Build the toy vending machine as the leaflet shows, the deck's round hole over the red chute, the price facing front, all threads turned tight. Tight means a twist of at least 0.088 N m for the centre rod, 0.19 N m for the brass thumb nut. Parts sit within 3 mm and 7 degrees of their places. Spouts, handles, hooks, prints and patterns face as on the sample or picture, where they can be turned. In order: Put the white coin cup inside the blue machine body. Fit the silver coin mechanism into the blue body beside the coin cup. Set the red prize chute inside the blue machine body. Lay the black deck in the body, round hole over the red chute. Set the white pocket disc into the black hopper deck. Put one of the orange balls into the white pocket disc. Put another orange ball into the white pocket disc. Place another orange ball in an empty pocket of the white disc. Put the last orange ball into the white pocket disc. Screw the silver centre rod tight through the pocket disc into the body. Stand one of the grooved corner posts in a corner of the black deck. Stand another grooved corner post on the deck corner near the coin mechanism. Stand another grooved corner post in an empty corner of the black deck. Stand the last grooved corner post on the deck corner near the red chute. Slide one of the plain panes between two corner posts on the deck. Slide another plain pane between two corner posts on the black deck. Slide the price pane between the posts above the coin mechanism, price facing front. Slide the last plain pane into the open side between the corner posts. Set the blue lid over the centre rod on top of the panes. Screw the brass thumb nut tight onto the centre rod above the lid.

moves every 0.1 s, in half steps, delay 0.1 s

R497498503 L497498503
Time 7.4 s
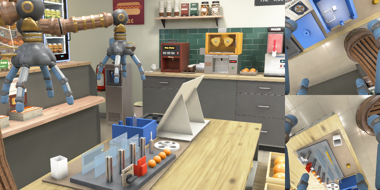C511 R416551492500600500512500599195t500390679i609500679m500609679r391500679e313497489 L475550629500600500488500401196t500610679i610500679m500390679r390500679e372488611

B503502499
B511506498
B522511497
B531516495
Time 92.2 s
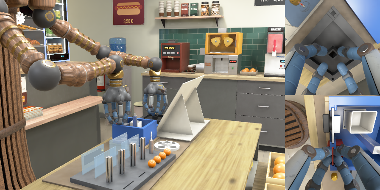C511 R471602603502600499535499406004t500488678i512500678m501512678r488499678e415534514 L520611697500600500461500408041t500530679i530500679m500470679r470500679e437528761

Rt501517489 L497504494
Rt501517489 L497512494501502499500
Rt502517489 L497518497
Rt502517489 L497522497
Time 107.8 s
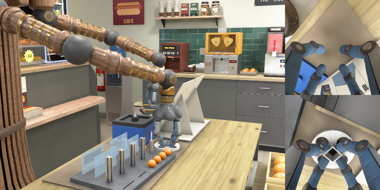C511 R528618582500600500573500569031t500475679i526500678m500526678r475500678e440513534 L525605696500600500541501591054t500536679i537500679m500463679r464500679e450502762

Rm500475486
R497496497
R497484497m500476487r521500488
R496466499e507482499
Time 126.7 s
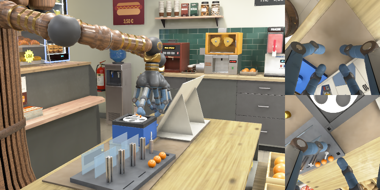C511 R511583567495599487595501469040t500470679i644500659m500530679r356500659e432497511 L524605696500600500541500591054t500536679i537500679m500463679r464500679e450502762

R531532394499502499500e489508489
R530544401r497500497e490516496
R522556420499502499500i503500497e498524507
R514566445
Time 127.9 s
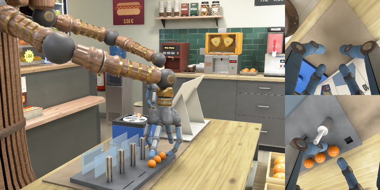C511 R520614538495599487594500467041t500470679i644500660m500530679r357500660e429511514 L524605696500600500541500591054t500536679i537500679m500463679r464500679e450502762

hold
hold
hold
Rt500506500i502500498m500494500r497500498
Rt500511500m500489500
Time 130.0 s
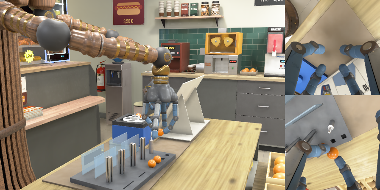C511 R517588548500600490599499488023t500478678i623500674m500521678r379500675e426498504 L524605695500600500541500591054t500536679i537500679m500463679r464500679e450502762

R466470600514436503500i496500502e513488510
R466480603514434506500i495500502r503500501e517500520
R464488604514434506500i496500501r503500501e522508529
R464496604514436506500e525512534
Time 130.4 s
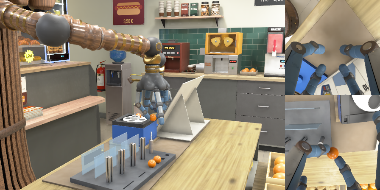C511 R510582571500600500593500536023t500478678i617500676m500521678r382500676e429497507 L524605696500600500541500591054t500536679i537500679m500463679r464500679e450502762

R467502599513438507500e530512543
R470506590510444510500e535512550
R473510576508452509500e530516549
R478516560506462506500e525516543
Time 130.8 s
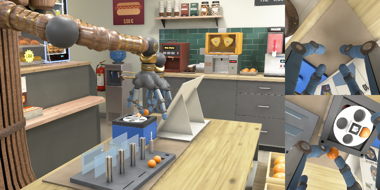C511 R503583592492599506567501574023t500478678i616500676m500521678r384500677e435499516 L524605696500600500541500591054t500536679i537500679m500463679r464500679e450502762

R485518539504476504500e518512533
R491518520503488503500
R496512504
R496506499
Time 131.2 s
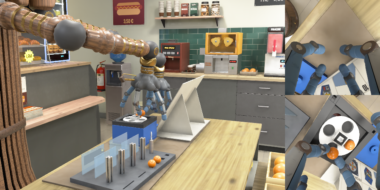C511 R501587600488599507554500584023t500478678i616500676m500521678r384500677e437501520 L525605696500600500541501591054t500536679i537500679m500463679r464500679e450502762

hold
hold
hold
R499504499
R499510499
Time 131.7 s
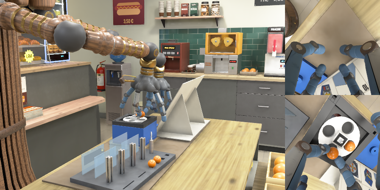C511 R501588600488599507555500584023t500478678i616500676m500521678r384500677e437501520 L524605696500600500541500591054t500536679i537500679m500463679r464500679e450502762

R497512500
R497514500
R497512497
R497510497
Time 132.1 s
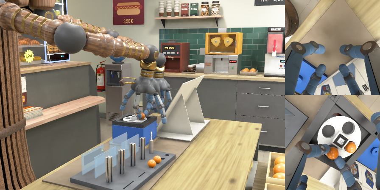C511 R501591600488599507554500584023t500478678i616500676m500521678r384500677e437503521 L524605696500600500541501591054t500536679i537500679m500463679r464500679e450502762

R497506497
hold
hold
Rt500509496m500487493
Rt500503499m500495498
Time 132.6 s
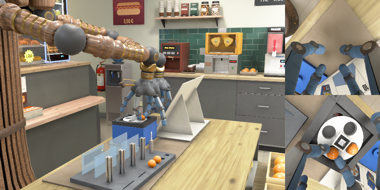C511 R501593600488599507555500584023t500478678i616500676m500521678r384500677e437504521 L524605696500600500541501591054t500536679i537500679m500463679r464500679e450502762

Rt500499500m500501500
hold
Rt500498499m500502499
Rt500498499m500502499
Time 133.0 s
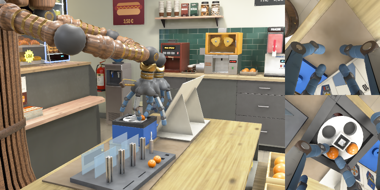C511 R501592600488599507555500584027t500477679i616500676m500523679r384500677e437504521 L524605696500600500541501591054t500536679i537500679m500463679r464500679e450502762

Rt500494500i507500497m500506500r493500497
Ri518500490m500506501r483500491
Ri520500489m500505501r483500490
Rt500498500i516500490r481500487
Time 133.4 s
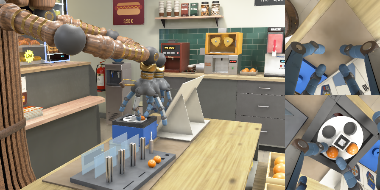C511 R501593600488599507555500584037t500471679i626500671m500528678r374500672e437504521 L524605696500600500541500591054t500536679i537500679m500463679r464500679e450502762

Ri513500491m500502500r485500489
R499488499i510500492
R497476497i508500494r493500495
R499472484500506500500
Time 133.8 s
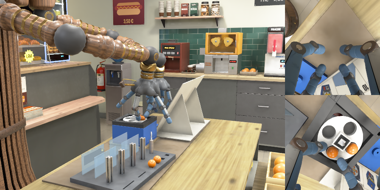C511 R501591600488599507555500584041t500470679i643500660m500530679r357500660e437503520 L525605696500600500541501591054t500536679i537500679m500463679r464500679e450502762

R503476469501514501500i502500498
R508482445503524503500e485490473
R511488425503532503500r498500498
R516494407506540503500
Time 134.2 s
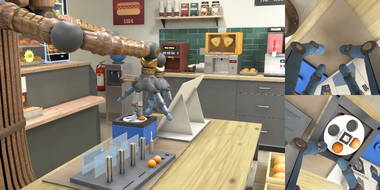C511 R502586591488599510566500575041t500470679i645500658m500530679r356500659e433501513 L524605696500600500541501591054t500536679i537500679m500463679r464500679e450502762

R517498391506548503500
R517502386506552503500e458508454
R517504386506552503500e461506460
R519504384506552503500e462508464
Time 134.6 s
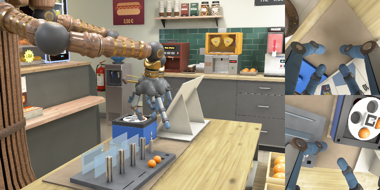C511 R507586568491598518589500546041t500470679i646500658m500530679r356500659e422503501 L524605695500600500541500591054t500536679i537500679m500463679r464500679e450502762

R517508386504552501500
R517510389504550501500
R516516393506548500500
R514530405504542499500e475522488
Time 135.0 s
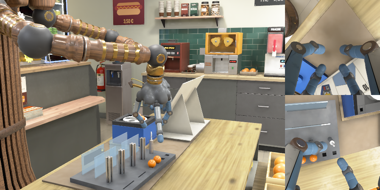C511 R511589543497597525600501508041t500470679i646500658m500530679r356500659e412507494 L524605695500600500541500591054t500536679i537500679m500463679r464500679e450502762

R511542425501534499500e486520497
R506552452501522499500e497524508
R503560475501512499500
R500558492499506499500
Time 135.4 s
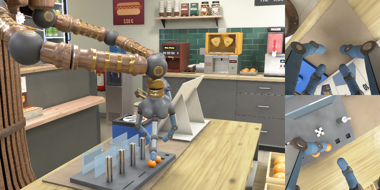C511 R514599528503596528599501485041t500470679i646500658m500530679r356500659e409512494 L524605695500600500541500591054t500536679i537500679m500463679r464500679e450502762

R497552500
R499542501
R497534503
R496526501
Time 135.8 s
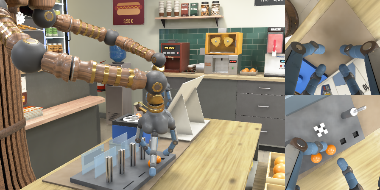C511 R514610528504596528599500484041t500470679i646500658m500530679r356500659e410518498 L524605695500600500541500591054t500536679i537500679m500463679r464500679e450502762

R497520500e513506513
R499510501
hold
R497498500
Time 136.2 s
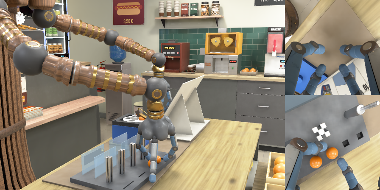C511 R514614528504596527599500484041t500470679i646500658m500530679r356500659e410518498 L524605695500600500541500591054t500536679i537500679m500463679r464500679e450502762

hold
Rt500502500m500498500r498500498
Rt500508500m500492500
Rt500511500m500489500
Rt500501499m500498499
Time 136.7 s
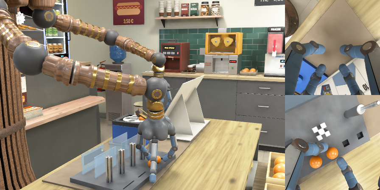C511 R514614527504596527599500484029t500476679i646500658m500525679r357500660e410518498 L524605695500600500541500591054t500536679i537500679m500463679r464500679e450502762

Rt500505497i497500503m500492496r499500499
Rt500508495i493500506m500488493r503500503
R497496500t500513495i492500506m500483492r507500506
R497486500i492500506r509500507
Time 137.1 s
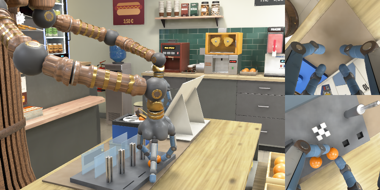C511 R514614528504596527599500484023t500478677i640500662m500521677r360500663e410518498 L524605695500600500541500591054t500536679i537500679m500463679r464500679e450502762

R497470500i492500506r509500506
R497452500i492500505r507500505
R497438503i492500505r506500504
R497428508500498500500i492500505r508500505e509464489
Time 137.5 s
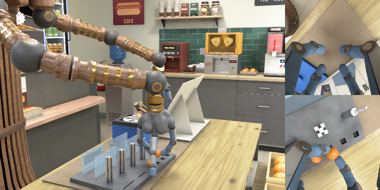C511 R514605528505596527599500484023t500479678i630500669m500521677r369500670e409515495 L524605695500600500541500591054t500536679i537500679m500463679r464500679e450502762

R493428515499494501500i492500505r506500503e510460490
R484432535496484501500i492500505r504500502e511466495
R476440559493476501500i491500504r504500502e517466500
R469452583489468500500i492500504r506500503e527468507
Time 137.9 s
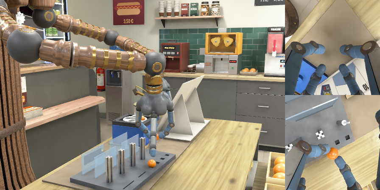C511 R511590535502597524600500495023t500479678i621500674m500521677r376500673e409506492 L524605695500600500541500591054t500536679i537500679m500463679r464500679e450502762

R465464598486460500500e537470518
R459474607486456500500e539476523
R457478608484456498500r503500501e542478529
R455482608486456497500e546478533
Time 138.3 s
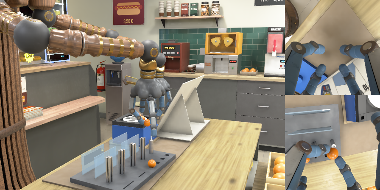C511 R503584557498599511596499527023t500479678i616500677m500521677r381500676e416500495 L524605696500600500541500591054t500536679i537500679m500463679r464500679e450502762

R456482610487456496500r503500501
R455486608486456494500
R456488607487456493500e552480547
R456490607487456493500
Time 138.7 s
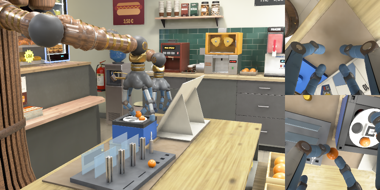C511 R494581581501600500582499558023t500479678i616500677m500521677r384500677e426495503 L524605696500600500541500591054t500536679i537500679m500463679r464500679e450502762

R456494604489456491500
R459502596492460491500
R465512582494466491500e537498550
R474522559496476493500
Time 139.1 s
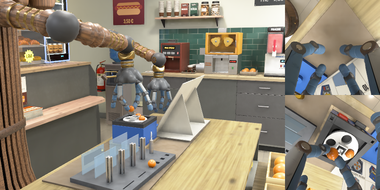C511 R486582603509599493560500580023t500479678i616500677m500521677r384500677e435493514 L524605696500600500541501591054t500536679i537500679m500463679r464500679e450502762

R481526538497484494500
R488526520
R494520503500498500500
R497510497
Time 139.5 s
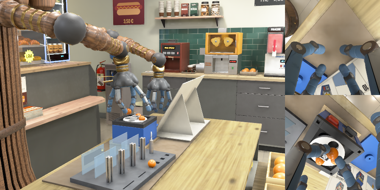C511 R483588608511599492554500584023t500479678i616500677m500521677r384500677e438496519 L525605696500600500541500591054t500536679i537500679m500463679r464500679e450502762

hold
hold
R499504499
R499510499
R497514497
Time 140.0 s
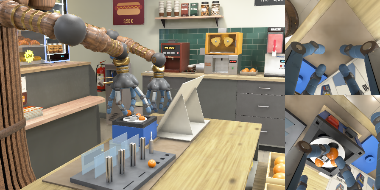C511 R484589608511599492554500584023t500479678i616500677m500521677r384500677e438497519 L524605696500600500541501591054t500536679i537500679m500463679r464500679e450502762

R497512497
R497512497
R497510500
R497506500
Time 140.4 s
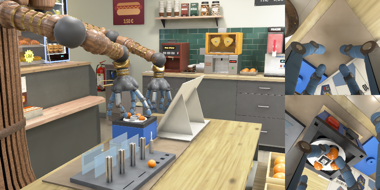C511 R484592608511599492554500584023t500479678i616500677m500521677r384500677e437499519 L524605696500600500541501591054t500536679i537500679m500463679r464500679e450502762

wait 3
Rt500505497m500492496
Rt500501500m500499500
Rt500499500m500501500
Rt500499500m500502500
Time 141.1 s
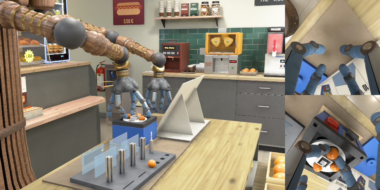C511 R484592608511599492554500584025t500478679i616500677m500522678r384500677e437499519 L524605696500600500541501591054t500536679i537500679m500463679r464500679e450502762

Rt500498499m500502499
Rt500497499m500502499
Rt500494500i512500494m500506500r488500494
Ri519500489m500505501r483500491
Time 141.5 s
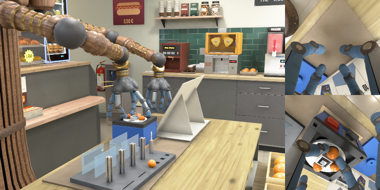C511 R484592608511599492554500584030t500475678i616500677m500524677r384500677e437499519 L524605696500600500541501591054t500536679i537500679m500463679r464500679e450502762

Rt500496501i520500488m500505501r483500490
Ri516500489m500502501r484500489
R497492497i513500490r486500489
R497478497i509500493r489500491
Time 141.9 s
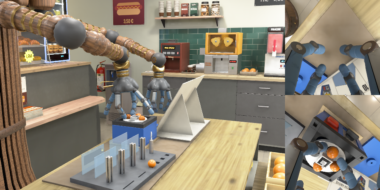C511 R484592608511599492554500584039t500471679i638500664m500530678r364500665e437498519 L524605696500600500541501591054t500536679i537500679m500463679r464500679e450502762

R499464493500498500500t500499500i506500495r493500494
R500456486500494500500e499470487
R506454466501484501500e489464472
R515458441501474501500e474462450
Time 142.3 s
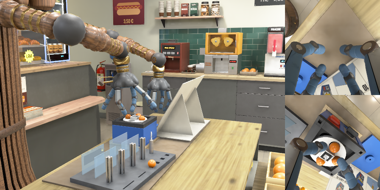C511 R484584606512599493551500586040t500470679i645500658m500530679r355500658e436492515 L525605696500600500541501591054t500536679i537500679m500463679r464500679e450502762

R521472415503462503500e461468440
R527486393503452506500r499500500e450470431
R531498383503448506500
R533506382500446506500
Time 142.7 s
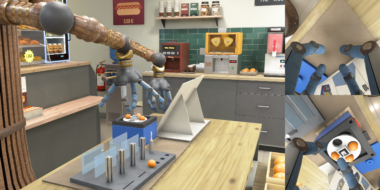C511 R490579586510599498521500598041t500470679i646500658m500530679r354500657e425485500 L524605696500600500541500591054t500536679i537500679m500463679r464500679e450502762

R531510383499446504500e460488458
R531512383499446504500e465490467
R530514384499446504500e468500473
R531516386499446504500e476506481
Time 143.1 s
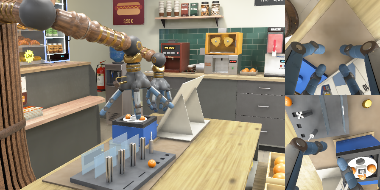C511 R497582560506600502479500598041t500470679i646500658m500530679r354500657e416483491 L525605696500600500541500591054t500536679i537500679m500463679r464500679e450502762

R530520384499448504500e489510491
R531522386497448503500e493510496
R528530392496450501500e499520501
R526540403496454501500e506528509
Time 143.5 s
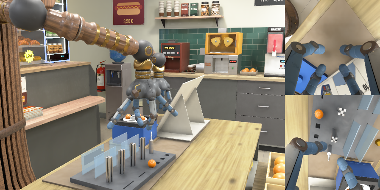C511 R504587534502600503442499582041t500470679i646500658m500530679r354500657e413486489 L524605695500600500541500591054t500536679i537500679m500463679r464500679e450502762

R520550423496462501500e517532517
R514560448496474501500e518538521
R507564473496486499500e519542523
R502562490497494497500e514540520
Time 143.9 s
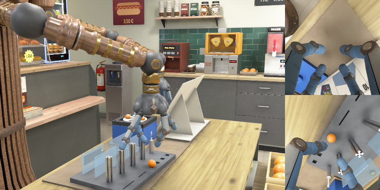C511 R508600519499600501424498565041t500470679i646500658m500530679r354500657e415493492 L524605695500600500541500591054t500536679i537500679m500463679r464500679e450502762

R497552500
R497542503499500499500
R497532503
R497526503
